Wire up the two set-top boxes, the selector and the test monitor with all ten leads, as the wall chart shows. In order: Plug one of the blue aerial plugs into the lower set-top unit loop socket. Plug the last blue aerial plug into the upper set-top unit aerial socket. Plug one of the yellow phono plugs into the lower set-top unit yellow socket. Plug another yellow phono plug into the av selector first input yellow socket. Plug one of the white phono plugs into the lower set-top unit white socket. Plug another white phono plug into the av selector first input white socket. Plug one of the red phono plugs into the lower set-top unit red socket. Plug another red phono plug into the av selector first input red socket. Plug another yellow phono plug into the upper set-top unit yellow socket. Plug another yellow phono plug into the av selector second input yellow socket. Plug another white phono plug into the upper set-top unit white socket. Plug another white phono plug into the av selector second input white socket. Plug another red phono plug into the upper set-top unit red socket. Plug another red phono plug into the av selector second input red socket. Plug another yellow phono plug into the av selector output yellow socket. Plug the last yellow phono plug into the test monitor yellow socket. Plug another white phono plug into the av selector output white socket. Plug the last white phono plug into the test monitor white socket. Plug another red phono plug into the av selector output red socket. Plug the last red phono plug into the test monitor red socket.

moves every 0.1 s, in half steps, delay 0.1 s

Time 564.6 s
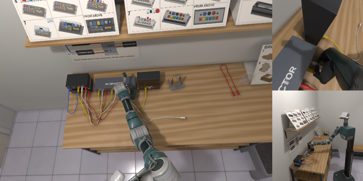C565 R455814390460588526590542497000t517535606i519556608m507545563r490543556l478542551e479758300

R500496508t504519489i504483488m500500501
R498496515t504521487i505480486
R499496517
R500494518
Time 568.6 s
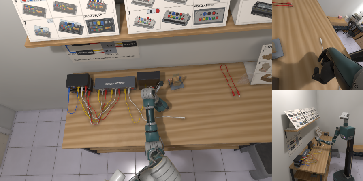C565 R521804362502594534568523431011t517528606i518565608m507543574r490540566l478539560e500772283

R625504469489548491500e515488532
R625504469489548494500e518482541
R626502470489546494500e518474553
R626500470489546494500e515462567
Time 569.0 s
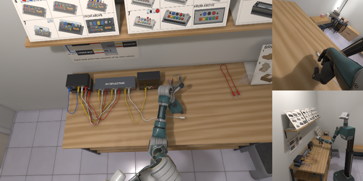C565 R549806355517596523541514410011t517528606i518565608m507543574r490540566l478539560e504769291

R626500470488548495500e521450580
R623502470488546495500e538438587
R610502473489540497500e551434581
R593500478490534498500e561432568
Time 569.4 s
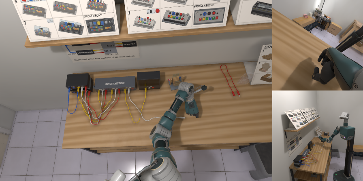C565 R576807348525597507508505400011t517528606i518565608m507543574r490540566l478539560e511757307

R569498484493526498500e558444550
R546498488496516498500e551462530
R522498491497508500500
hold
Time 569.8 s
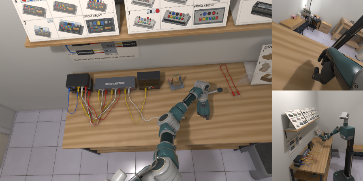C565 R589807345526597498491500400011t517528606i518565608m507543574r490540566l478539560e520750314

hold
hold
hold
B504506500
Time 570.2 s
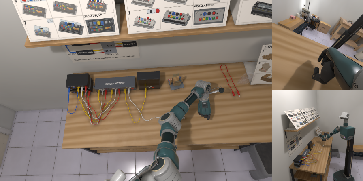C565 R589807344526597497491500400011t517528606i518565608m507543574r490540566l478539560e520749314

B512517500
R495496497501500499500 B521530500
R489494497 B528540500
B532547500
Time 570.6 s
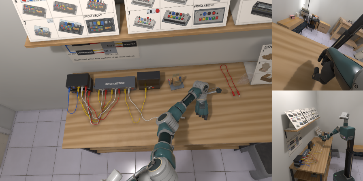C565 R580807344525597498490500400011t517528606i518565608m507543574r490540566l478539560e506750313

B535550500
B534550500
B531546500
B526538500
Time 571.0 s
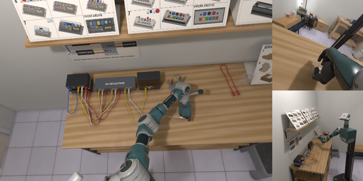C565 R553807343526597498491500400011t517528606i518565608m507543574r490540566l478539560e481750312

B520528500
B512516499
hold
hold
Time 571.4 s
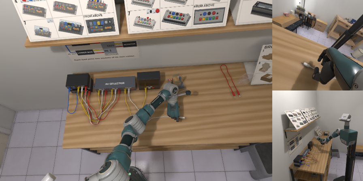C565 R541807342526596498490500400011t517528606i518565608m507543574r490540566l478539560e472749311

hold
hold
hold
hold
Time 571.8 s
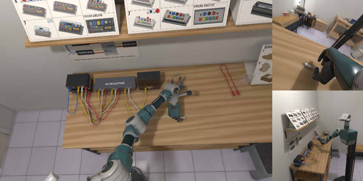C565 R542807342526597498490500400011t517528606i518565608m507543574r490540566l478539560e472750311

hold
hold
hold
hold
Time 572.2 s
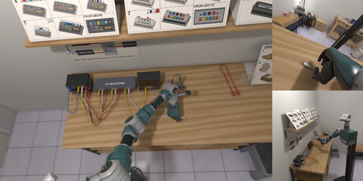C565 R542807342526597498490500400011t517528606i518565608m507543574r490540566l478539560e472750311

R507510496
R516522494
R524532494500502500500
R526536493
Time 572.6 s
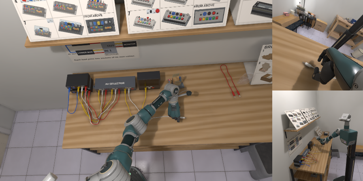C565 R544810342526597498490500400011t517528606i518565608m507543574r490540566l478539560e477748311

R520534493500502500500
R512528492
R506520495
R502512496
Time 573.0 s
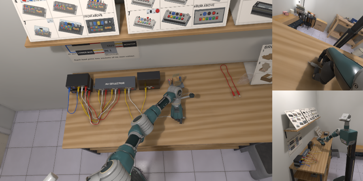C565 R548818341526597497489500401011t517528606i518565608m507543574r490540566l478539560e484746311

hold
hold
hold
hold
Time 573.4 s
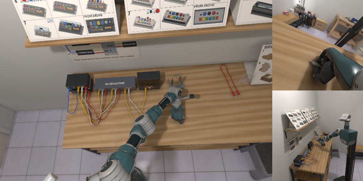C565 R548819341526597497489500401011t517528606i518565608m507543574r490540566l478539560e485746311

hold
R497496494
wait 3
R497498494
R497502494
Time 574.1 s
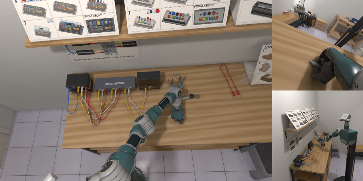C565 R548819341526597497489500401011t517528606i518565608m507543574r490540566l478539560e485746311

R497506494
R497506494
R497506494
R497506494
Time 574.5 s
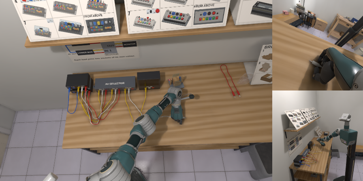C565 R548820341526597497489500401011t517528606i518565608m507543574r490540566l478539560e486745310

R497496494
Rt500500501
hold
hold
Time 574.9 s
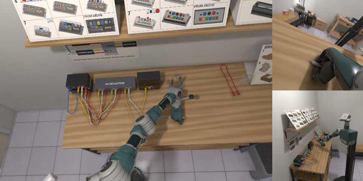C565 R548820341526597497489500401011t517528606i518565608m507543574r490540566l478539560e486746310

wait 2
R499498496t500502500i500498500
R499500496t500505500i500495500
hold
Ri500495500
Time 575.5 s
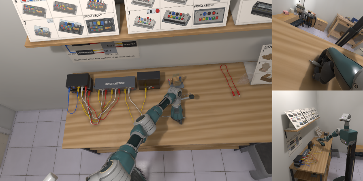C565 R548820342526597497489500401007t517531606i518562608m507543574r490540566l478539560e487745311

Rt500502500i501495500
Rt500502500i501495500
Rt500502500i501495500
Rt500502499i500496498
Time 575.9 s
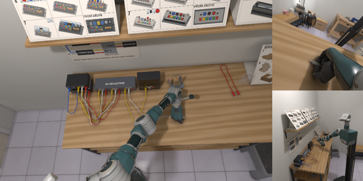C565 R548820341526597497489500401002t517533606i519557608m507543574r490540566l478539560e487745311

R497498494t501510494i502490493m500500498r500500497l501500498
R497488494t502517490i503484488m500500497
R496474496t502515492i503486491m500500497r500500497l501500497
R487452501503490500500t502512495i502489494m500500497r500500497
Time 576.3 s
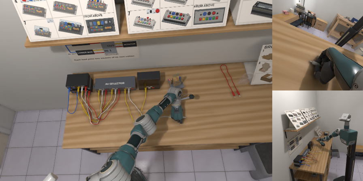C565 R548819341526597497489500401000t517535605i520555607m507543571r490540564l479539558e484746311

R475440509507478502500t501507497i500493497m500500497r500500497l501500497
R454446517513462502500t501506498i501494498m500500497r500500497
R439458525515446502500t501507497i501492496m500500497r500500497l500500498
R432470529517438504500t501508496i502491495m500500497l500500498
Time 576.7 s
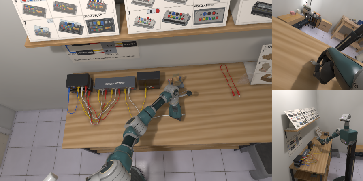C565 R541809345524597508509506401000t517535606i519556608m507543568r490540560l479539555e464755307

R432474529515438505500t501510495i502490494m500500497r500501497l500500498
R433482530515438508500t502511494i503489493m500500497l500501498
R433488530514438509500t501507497i501493496m500501498
R435494529512438511500t501505498i501495497m500501498r499501499l500501499
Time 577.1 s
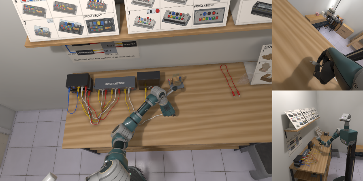C565 R527804352512596527552518416000t517535606i519556608m507544564r490541557l479540552e449762299

R433498530512438513500m500501499l500501499
R435504532511438515500r500501499
R436510531511438515500t501505498r500502499l500501499
R435514529509438516500i501494497
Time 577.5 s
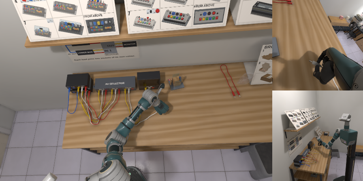C565 R512804360489593534581529449001t517535606i519556608m507545563r490542556l478541551e442765292

R436514531506440516500t501507497i501492496
R443516527504446513500t501508496i502491495
R452514521502454511500t501509495i502490494
R465510515501466510500t501511495i502490494
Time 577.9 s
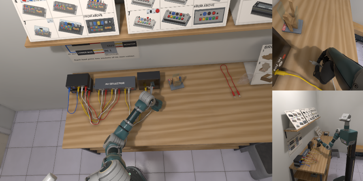C565 R499808366466590527591538486000t518535606i519556608m507545563r490543556l478542551e442767289

R477506510501478507500t501507497i501493496
R489502502501488504500t501505498i501495497
hold
hold
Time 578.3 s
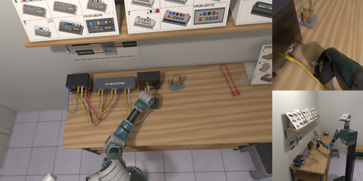C565 R494809368459588522591542500001t518535606i519556608m507545563r490543556l478542551e443767289

hold
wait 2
R500500500
hold
R501498499
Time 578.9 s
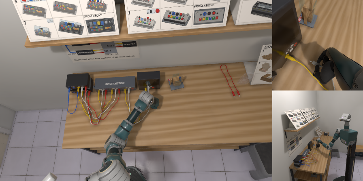C565 R494809369459588522591542500001t518535606i519556608m507545563r490543556l478542551e443767290

hold
R500498497
R500500500
R501504513
R501510528500502500500
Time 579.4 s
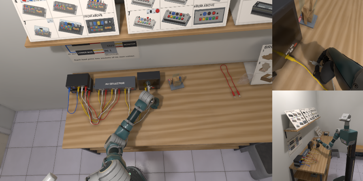C565 R494809369459588522591542500001t518535606i519556608m507545563r490543556l478542551e443766291

R502514544
R501516552501502499500
R502512550501502499500t501505498
R501506543t501506497i501493496
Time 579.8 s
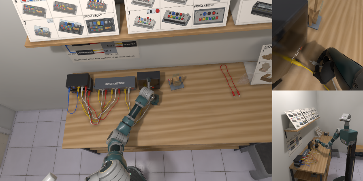C565 R495813379459588523591542499001t518535606i519556608m507545563r490543556l478542551e448762298

R501502531t501507497i502492496
R499500520t501504498i501495497
R500498508
R500498500
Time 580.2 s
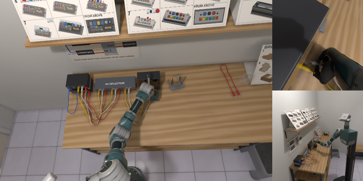C565 R495814386459588523591542499001t518535606i519556608m507545563r490543556l478542551e450760302

Rt500504498
hold
hold
R499498501
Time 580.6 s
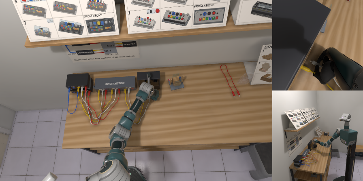C565 R495814386459588523591542499001t518535606i519556608m507545563r490543556l478542551e450760302

R497498505
R498498507
R500498508500498500500
R500498508
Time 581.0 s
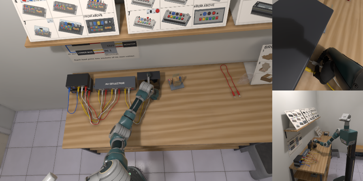C565 R495814388459588523591542499001t518535606i519556608m507545563r490543556l478542551e451759303

R501496507
R500498506
R500498506
hold
